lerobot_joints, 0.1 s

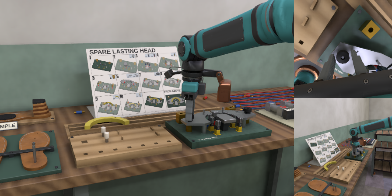R joints 56 5 101 0 74 128, 421 -525 56, 0 0 -100, -6 -100 0, 38. Base. Camera 348 403 379, 23 -93 -28, -97 -24 2
{"j1.pos": 55.6, "j2.pos": 4.7, "j3.pos": 100.8, "j4.pos": -0.1, "j5.pos": 74.5, "j6.pos": 127.7, "grip.pos": 35, "forward.pos": 0.0, "left.pos": 0.0, "turn_left.pos": 0.0}

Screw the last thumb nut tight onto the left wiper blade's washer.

{"j1.pos": 55.5, "j2.pos": 4.7, "j3.pos": 100.8, "j4.pos": -0.2, "j5.pos": 74.4, "j6.pos": 95.3, "grip.pos": 35, "forward.pos": 0.0, "left.pos": 0.0, "turn_left.pos": 0.0}
